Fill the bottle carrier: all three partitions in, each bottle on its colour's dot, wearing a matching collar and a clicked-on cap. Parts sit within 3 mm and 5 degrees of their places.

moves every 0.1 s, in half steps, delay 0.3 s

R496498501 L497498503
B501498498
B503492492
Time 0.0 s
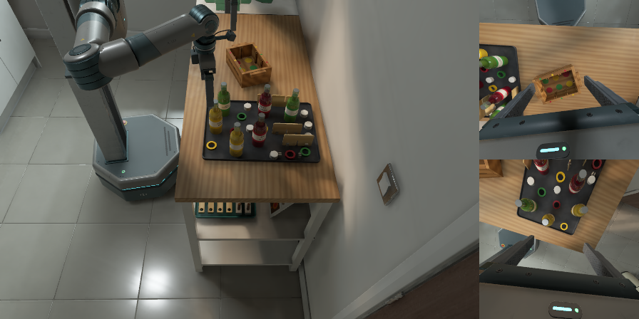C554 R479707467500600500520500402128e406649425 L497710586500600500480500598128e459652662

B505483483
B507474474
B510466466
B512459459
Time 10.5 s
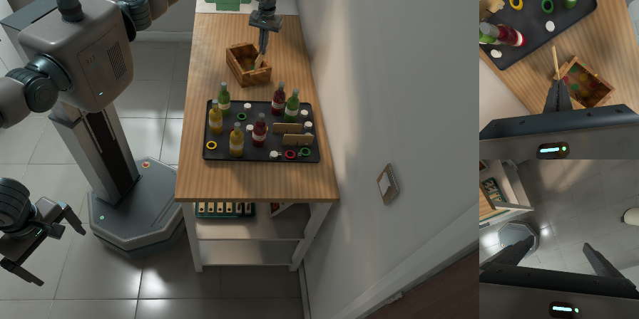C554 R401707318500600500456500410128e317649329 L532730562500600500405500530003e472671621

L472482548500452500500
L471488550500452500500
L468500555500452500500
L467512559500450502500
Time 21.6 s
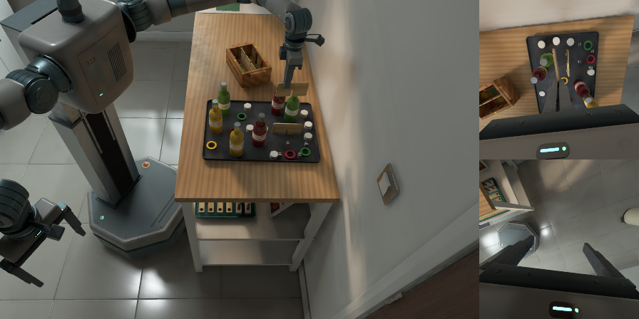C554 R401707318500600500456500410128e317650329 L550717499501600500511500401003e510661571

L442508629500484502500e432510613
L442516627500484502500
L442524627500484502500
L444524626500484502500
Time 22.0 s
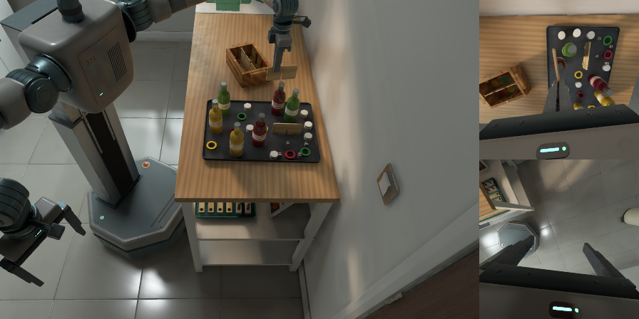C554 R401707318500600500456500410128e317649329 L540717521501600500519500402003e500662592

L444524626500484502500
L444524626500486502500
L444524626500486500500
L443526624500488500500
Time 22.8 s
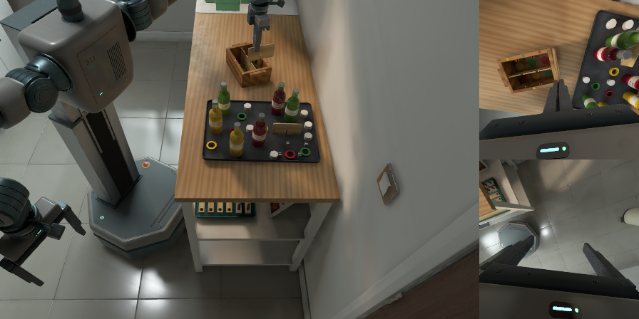C554 R401707318500600500456500410128e317649329 L522726563500600499535499406003e468670624

L478570546502496500500
L489558523
L496536509
hold
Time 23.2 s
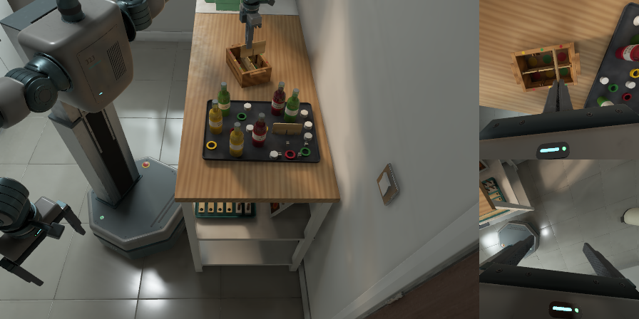C554 R401707318500600500456500410128e317649329 L517736574500600500538500408003e455672631

hold
hold
hold
hold
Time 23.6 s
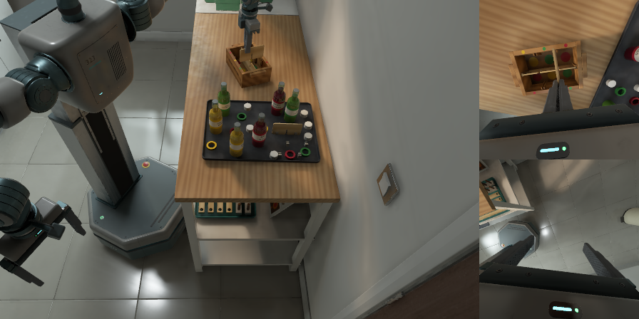C554 R401707318500600500456500410128e317649329 L517741575500600500539500408003e453673631

L498498500
L498498499
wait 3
L498510499
L498520499
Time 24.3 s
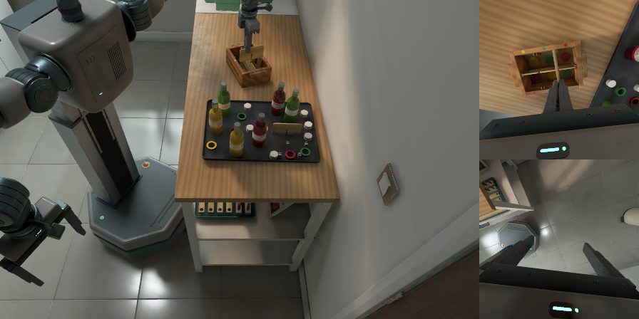C554 R401707318500600500456500410128e317649329 L517740575500600500539500408003e453673631

L498530499
L498534500
L499544502
L498554500
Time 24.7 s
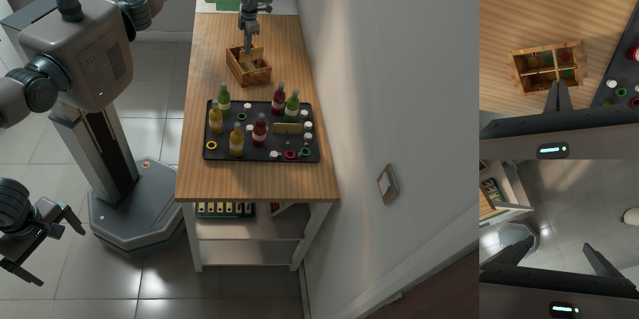C554 R401707318500600500456500410128e317649329 L517744575500600500539500408003e454673631

L498564500
L498568500
L498558500
L498544500
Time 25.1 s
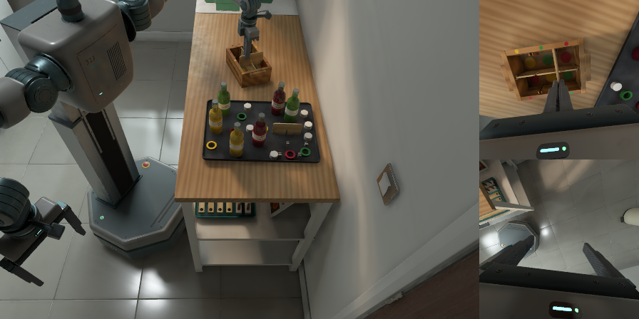C554 R401707318500600500456500410128e317649329 L517753575500600500539501408003e454673631

L498524500
hold
L498502500
hold
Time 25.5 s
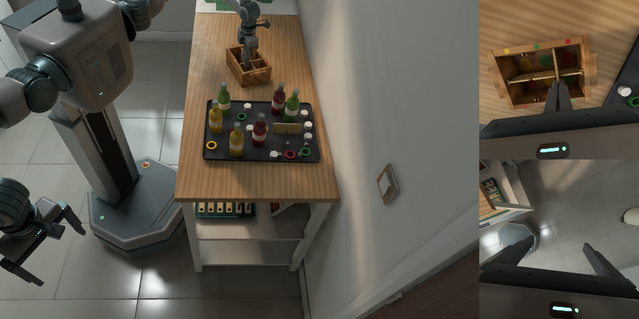C554 R401707318500600500456500410128e317649329 L517761575500600500539500408003e456673630

hold
L498502500500502500511
hold
L499500502
hold
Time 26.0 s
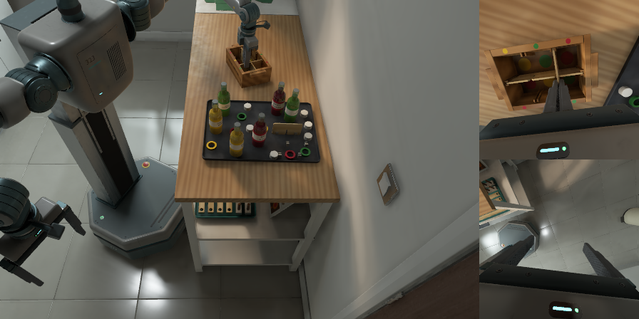C554 R401707318500600500456500410128e317649329 L517761575500600500538500408014e456673630

L499484502
L498464500
L502434491500500500506
L507408476
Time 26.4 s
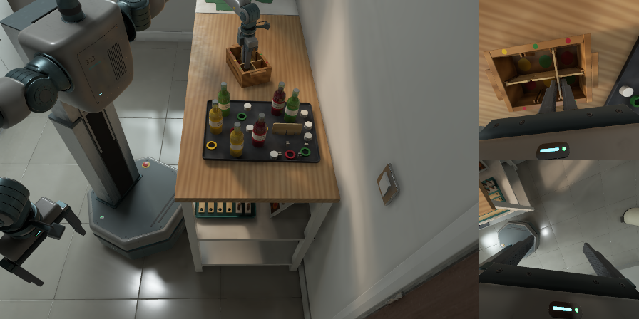C554 R401707318500600500456500410128e317649329 L517761575500600500538500407014e456673630

L519400448498504500500
L532414418500508500500
L543434393500510500500
Re498498500 L547452378500512500500e613488430
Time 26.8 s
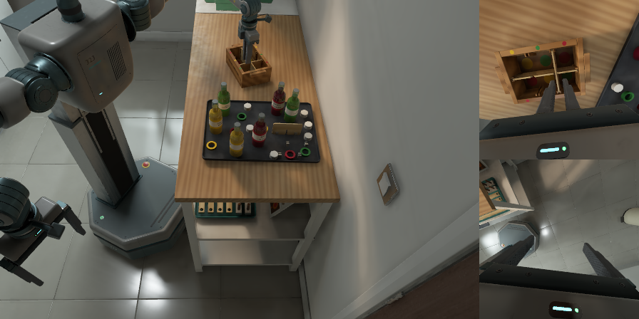C554 R401707318500600500456500410128e317649329 L518748571500600500537500407020e457672630

L550460371500514500500
L549464369500516500500
L549464369500518500500
L549466369500520500500
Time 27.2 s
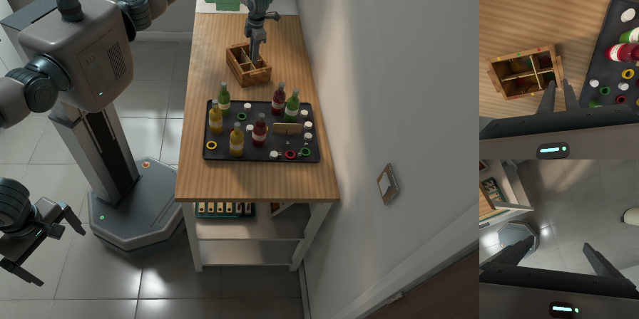C554 R401707318500600500456500410128e317649329 L526739552500600500531500405020e474671620

L551466369500520500500
L551466369500520500500e591474388
L551470369498520499500e583474384
L551474369498518499500e575480384
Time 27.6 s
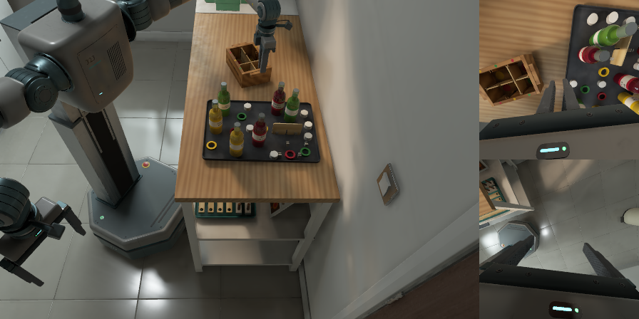C554 R401707318500600500456500410128e317649329 L536732528499600501519501402020e491668603

L551488369498518499500e570492379
L551504369500516498500e566498369
L547532378500516498500e555508376
L541564394500512498500
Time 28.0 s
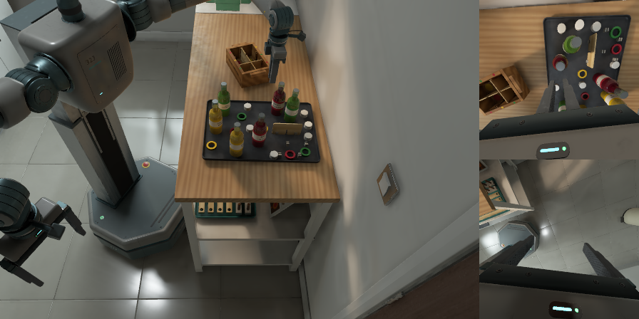C554 R401707318500600500456500410128e317649329 L543729508499600500510500400020e505665584

L534592416500508498500
L526606434498506499500
L521598452
L515580466
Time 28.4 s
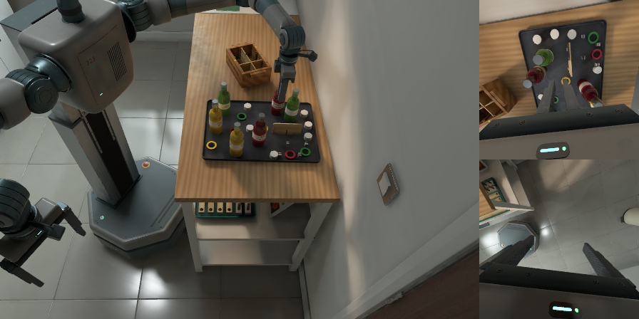C554 R401707317500600500456500410128e317649329 L551737489499600501502501400020e513667565

L509554479500502498500
L504528491
hold
hold
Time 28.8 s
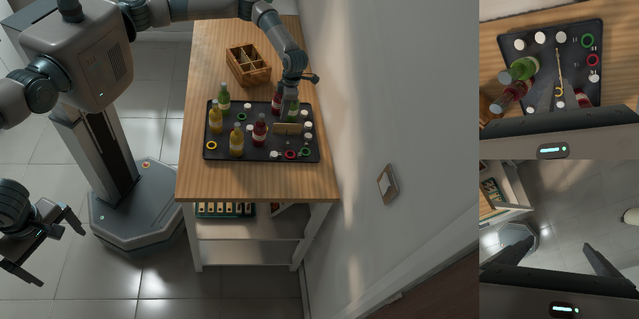C554 R401707318500600500456500410128e317649329 L554752481499600500500500400020e515675556

hold
hold
hold
hold
L499500504
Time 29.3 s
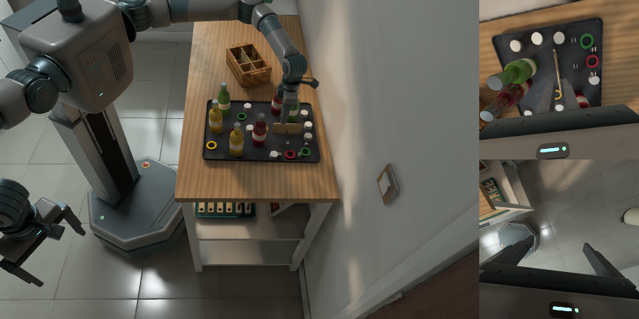C554 R401707318500600500456500410128e317649329 L554753481500600500500500400020e515675556

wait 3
L497520503
L497540503
L497554503
L499550502
